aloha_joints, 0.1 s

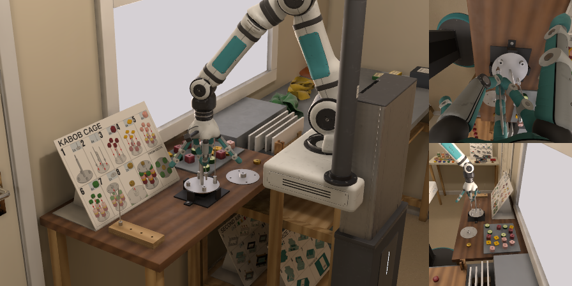R joints -16 13 130 0 38 66, 437 109 1008, -1 0 -100, 64 -76 0, 0, tips 0 -7 147, 107 -35 135, 4 5 148, -6 8 147, -108 -35 134. Torso joints 754. Base. Camera -640 1687 1918, 50 -76 -41, -84 -55 0
[-0.278, 0.220, 2.268, 0.002, 0.659, 1.147, 0.00, 0.000, -0.007, 0.147, 0.107, -0.035, 0.135, 0.004, 0.005, 0.148, -0.006, 0.008, 0.147, -0.108, -0.035, 0.134, 0.754, 0.000, 0.000, 0.000]

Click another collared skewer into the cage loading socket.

[-0.280, 0.248, 2.275, -0.002, 0.621, 1.149, 0.00, 0.000, -0.005, 0.146, 0.110, -0.036, 0.132, 0.003, 0.003, 0.147, -0.005, 0.006, 0.146, -0.110, -0.036, 0.131, 0.754, 0.000, 0.000, 0.000]
